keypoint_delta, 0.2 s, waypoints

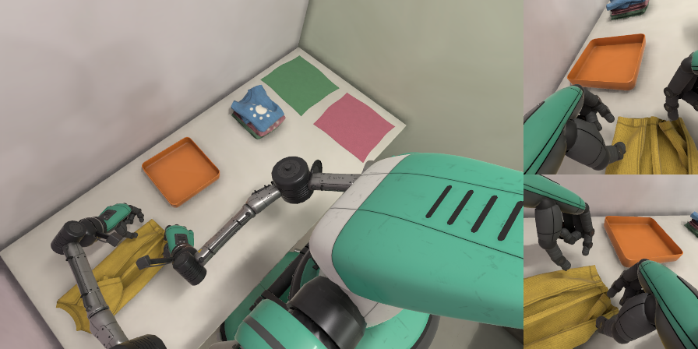R -193 925 234, -38 92 -3, -9 -1 100, 18, tips 15 24 125, 15 70 125, 7 43 74, -10 40 66, -21 39 60. L -284 920 287, 30 95 -6, -21 0 -98, 19, tips 15 -23 124, 16 -71 125, 6 -44 74, -10 -40 66, -21 -39 60. Base. Camera 992, 9 88 46, 100 -10 0

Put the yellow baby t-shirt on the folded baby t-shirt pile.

R494513497504501496504501505t500500500i500500500m500500501l500500500 L505516503497501501498501492t500500500i500500500m500500500r500500499l500500499
